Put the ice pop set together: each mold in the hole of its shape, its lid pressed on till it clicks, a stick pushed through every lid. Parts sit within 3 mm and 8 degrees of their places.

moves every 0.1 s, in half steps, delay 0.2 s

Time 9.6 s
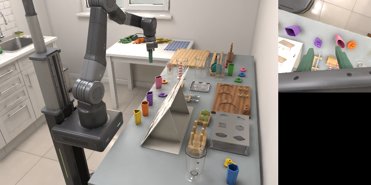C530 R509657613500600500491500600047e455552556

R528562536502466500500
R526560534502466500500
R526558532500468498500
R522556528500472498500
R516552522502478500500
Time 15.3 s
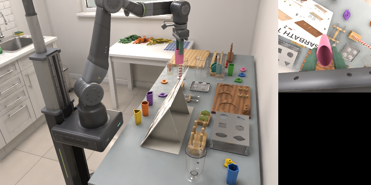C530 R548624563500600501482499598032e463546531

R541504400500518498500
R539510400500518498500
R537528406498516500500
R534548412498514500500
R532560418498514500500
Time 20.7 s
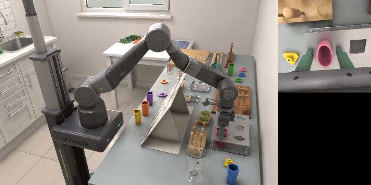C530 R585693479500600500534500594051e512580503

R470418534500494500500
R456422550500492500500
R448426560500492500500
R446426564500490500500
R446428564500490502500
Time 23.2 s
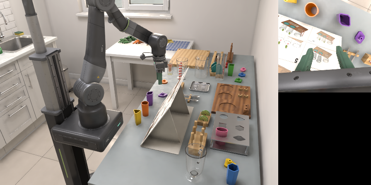C530 R515667563500600499490501599051e455545535

R460556546502492500500
R472550532502494500500
R482540518
R492526508
hold
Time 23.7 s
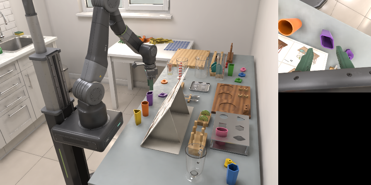C530 R504683575500600500483500599051e459549548

hold
hold
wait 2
R500500498
hold
hold
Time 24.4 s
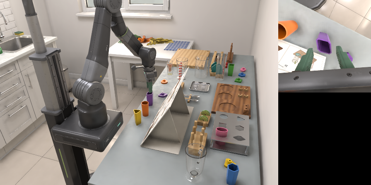C530 R503686576500600500483500599051e459550549

hold
R500516496500498500500
R498534496
R498542496
R500540498
R500530498
R498520498
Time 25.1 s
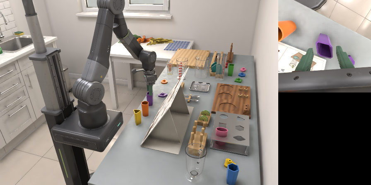C530 R503693576500600500482500598051e464554554

R498510498
hold
hold
hold
R500498498500500500460
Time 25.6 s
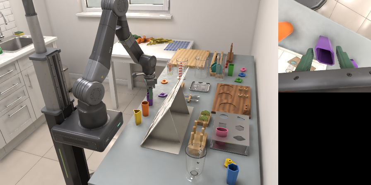C530 R503697576500600500482500598051e466556556

R500498498500500500460
R500500500500500500460
hold
R498498498500500500464
hold
R500488498
R500470498
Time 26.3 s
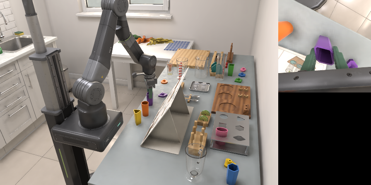C530 R503697576500600500482500598035e466556556

R504446494
R510426486500504500500
R522414474500508500500
R534412460500512500500
R542414454500514500500
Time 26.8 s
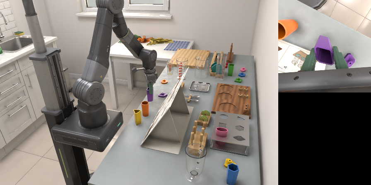C530 R505684574500600500484500599035e458548545

R544416450498514500500
R546416450498514500500
R546416452500516500500
R544416452500516500500
R544416450498514500500
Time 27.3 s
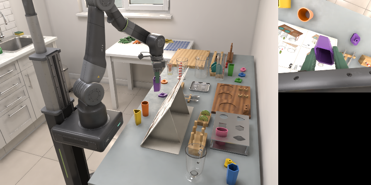C530 R517660561500600500498500600035e452543530

R544416450498514500500
R544416450500514500500
R544416450500516500500
R546416450498516500500
R552430444498516500500
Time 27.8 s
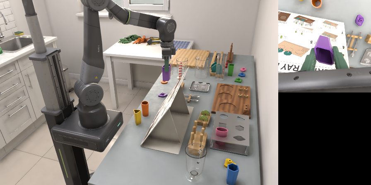C530 R530637548499600501512499599035e449541522

R560454434500520500500
R568476426500522500500
R572492424500524498500
R570510424498524498500
R566528426498522500500
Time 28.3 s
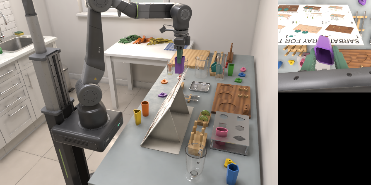C530 R546624531499600501530500595035e459543520

R564544430500522500500
R562554432500520498500
R558558434498520498500
R558558436498520498500
R558560436500520498500
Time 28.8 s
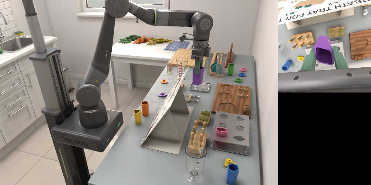C530 R565634512499600500549500587035e478551517

R558560434500520498500
R558558434500520498500
R558558436500520500500
R558558436500520500500
R558558436498520498500
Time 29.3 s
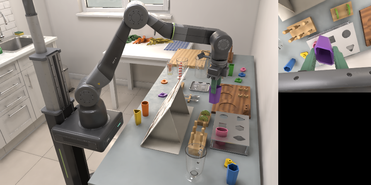C530 R582651495500600500565500576035e497564510

R558556436498520498500
R556556438500518498500
R550556444500516498500
R540552456500514498500
R528544470500510498500
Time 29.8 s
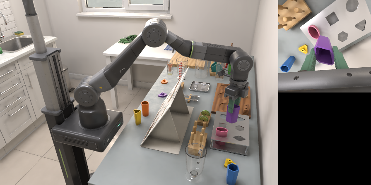C530 R598667477499600500577500563035e514583502

R516536482500506500500
R506524490
R500510496
hold
hold
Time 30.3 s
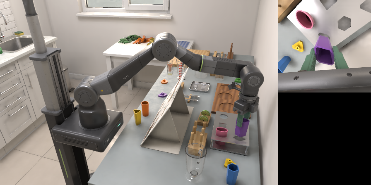C530 R604677471499600500582500558035e520591499

hold
hold
R496498502
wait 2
R496498500
hold
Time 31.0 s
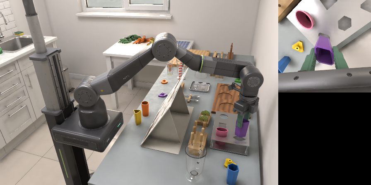C530 R604677472499600500581500558035e520591499

R498500500
R498510500498502500500
R496524500
R496536500
R498542498
R498544498
R498544500
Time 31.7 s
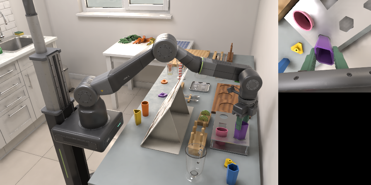C530 R604682472499600500582501557035e521592499

R496538500
R498526500
R498516500
R498510500
R498504500
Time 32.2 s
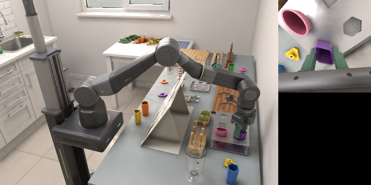C530 R604693472499600500582501557035e523597499

hold
hold
R498500500500500498518
hold
hold
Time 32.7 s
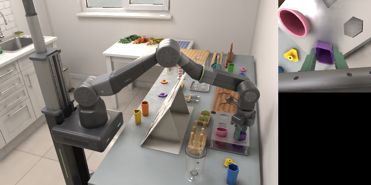C530 R604695472500600500582501557035e523598499

hold
R498500500
hold
R498486500
R496466500
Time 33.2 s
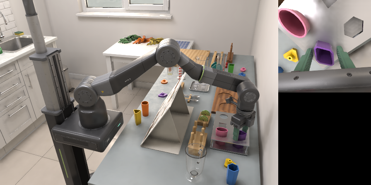C530 R604695472500600500582500557053e523597499

R488442504
R472424512502496500500
R452420522502492500500
R430428532500488500500
R418434538500486500500
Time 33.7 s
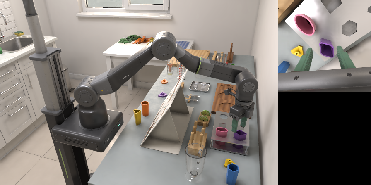C530 R598680474500600500580500560053e516585501

R414434540500486502500
R414436540500486502500
R414438540500486502500
R414436540500486500500
R414436540500484500500
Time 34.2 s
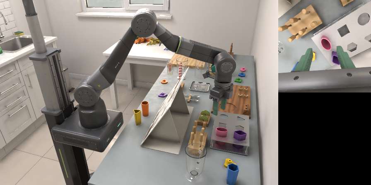C530 R576662485500600500572500570053e495562507

R414436540500484502500
R416436540500486502500
R414438540500486502500
R412442542502484502500
R408454543502484502500
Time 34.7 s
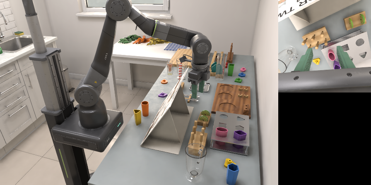C530 R553645495500600499561500579053e470547512

R404472545500484500500
R400496545500484500500
R402520545500484502500
R410542542500484502500
R420560538502486500500
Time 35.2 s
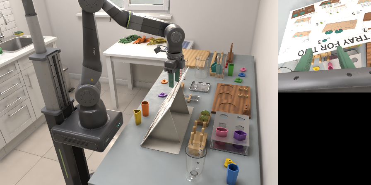C530 R527641508500600500548500588053e444540514

R424570536502488500500
R426574536500488502500
R426576536500486500500
R426576534502486500500
R426574534502488500500
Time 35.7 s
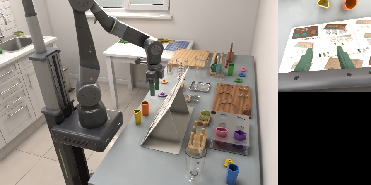C530 R506660518500600500537500593053e437539514

R428572534500488500500
R434568530500488500500
R446562524502490500500
R462554518502494502500
R476542512
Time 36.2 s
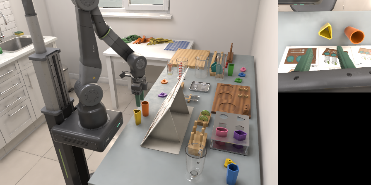C530 R487680526501600500526500597053e443540520

R488528506500498500500
hold
hold
R500498498
hold
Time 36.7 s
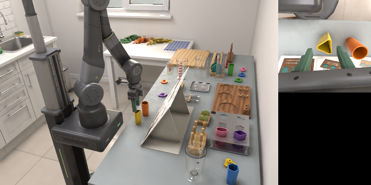C530 R484686528500600500524500597053e449542525

hold
hold
R502502498
hold
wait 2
R498516498
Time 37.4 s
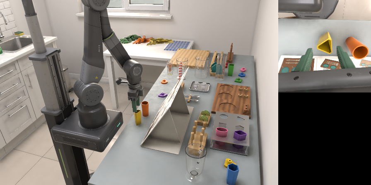C530 R484686527500600500524500597053e450542525

R498532498502502500500
R500540500
R500540500500500500500
R498532500
R498520498
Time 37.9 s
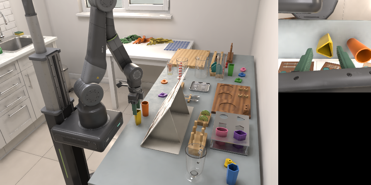C530 R484693527500600501525500597053e461546532

R498510498
hold
hold
hold
R500498498500500500460
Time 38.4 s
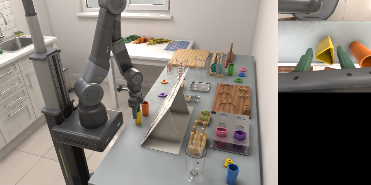C530 R484697527500600500525500597053e466548535

R500498498500500500460
R500500500500500500460
hold
hold
R500498498500500500462
hold
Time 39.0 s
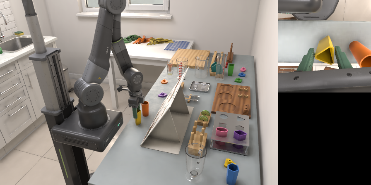C530 R484697528500600500525500597037e466548535

hold
R498490500
R498470498
R504444496
R516424496500502500500
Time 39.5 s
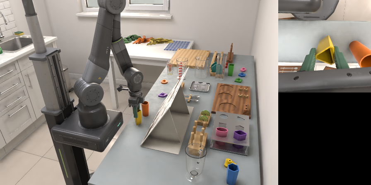C530 R484695528500600500525500597037e461546532

R532414494500506500500
R548412490500508500500
R560412490500508500500
R566414490500508500500
R566414488498508500500
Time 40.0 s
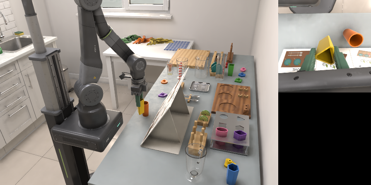C530 R492674526500600501529499596037e438539517

R564412488498508500500
R564412490500510500500
R564414490500510500500
R566414488500508500500
R566414488500508500500
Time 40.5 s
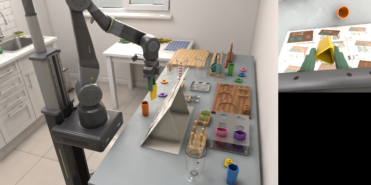C530 R510650524500600501537499593037e434539514

R568418488500510500500
R572422488498510500500
R582438486498510500500
R594462487500512500500
R604488485500514500500
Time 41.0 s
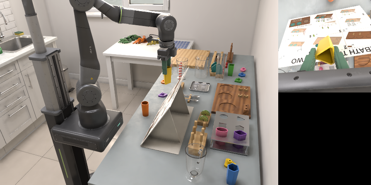C530 R529627521500600500545500590037e443540515

R606510483500516500500
R600530485500514498500
R592548485500512498500
R586558486500512498500
R584564486500512498500
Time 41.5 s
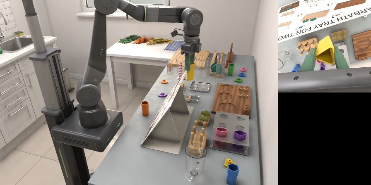C530 R556628517499600500556500583037e469547518

R584566486500512498500
R584566486500512498500
R584564486500512498500
R584564486500512498500
R582564486500512498500
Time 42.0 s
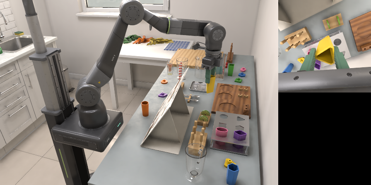C530 R580646513499600500565500576037e494562519

R582564486500512498500
R584564486500510498500
R582564486500510498500
R574560488500510498500
R560554490500510498500
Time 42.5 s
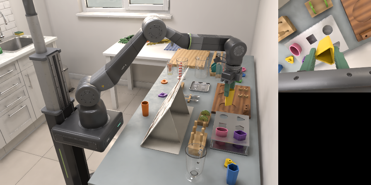C530 R604664509499600500573500569037e516585518

R542546492500506498500
R524536494500504498500
R510524496
R502510498
hold
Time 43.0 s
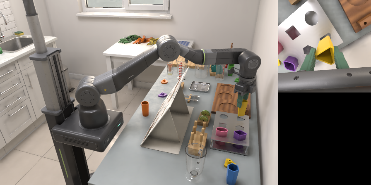C530 R616676508500600500577500564037e525600518

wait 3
R496496500
hold
R496496498
hold
hold
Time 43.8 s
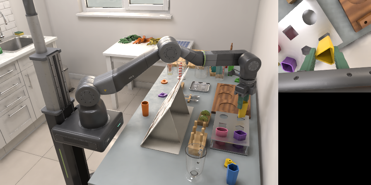C530 R617677508500600500577500564037e526601518

R496498500
R496504500
R496516500502500500500
R496530500
R496540498
R498544498
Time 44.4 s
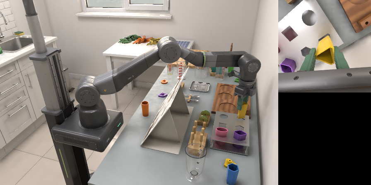C530 R616681508500600501577500564037e526602518

R498544498
R496540498
R496532500
R498522500
R498514500
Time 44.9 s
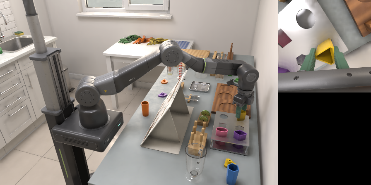C530 R616693508500600501577499564037e528606518

R498506498
hold
hold
R498498498500500500517
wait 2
R496498500
